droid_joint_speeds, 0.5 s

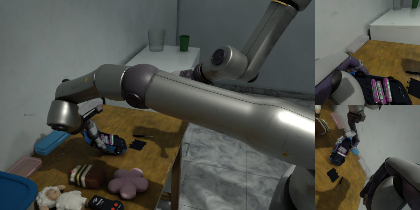R joints -44 53 115 -122 45 106, 506 157 215, 41 -29 -86, 77 61 16, 0, tips 23 48 88, 22 52 137, 6 36 99, -11 30 88. L joints 25 67 42 30 50 -47, 661 383 65, -8 -44 -89, -99 16 0, 66, tips 17 -4 137, 26 -87 138, 6 -87 138, -14 -81 134. Camera -81 667 612, 71 -52 -47, -59 -81 0

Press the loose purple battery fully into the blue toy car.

[0.00, 0.00, 0.00, 0.00, 0.00, 0.00, 1.00, 0.000, 0.000, 0.000, 0.000, 0.000, 0.000, 0.000, 0.000, 0.000, 0.000, 0.000, 0.000, 0.01, 0.03, -0.02, 0.00, 0.00, -0.01, 0.52, 0.000, 0.000, 0.000, 0.000, 0.000, 0.000, 0.000, 0.000, 0.000, 0.000, -0.005, 0.001]
